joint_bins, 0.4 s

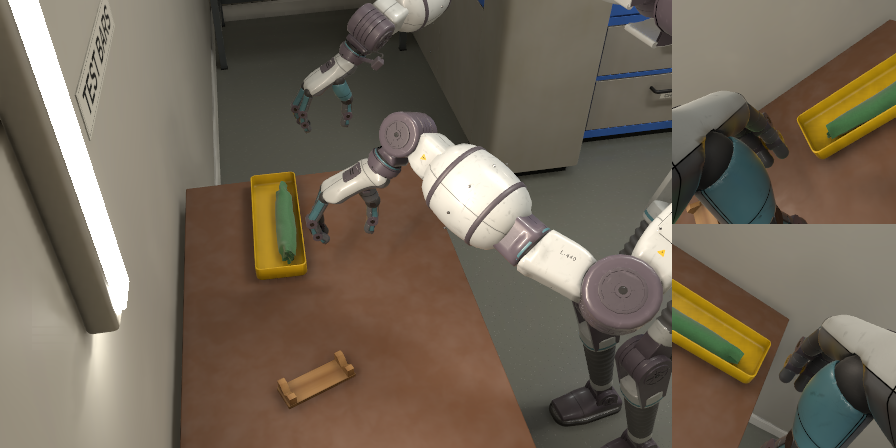R joints 68 78 -60 109 51 -57 51, 674 -488 970, 1 0 -100, 98 -19 0, 70, tips 21 13 153, 30 103 155, 6 103 154. L joints 74 17 -61 96 28 -85 51, 752 -100 969, 0 0 -100, -98 20 0, 70, tips 21 -13 153, 30 -103 155, 6 -103 154. Torso joints 512. Base. Camera 1069 928 1897, -21 -73 -65, -95 31 -4

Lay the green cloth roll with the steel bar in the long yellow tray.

done
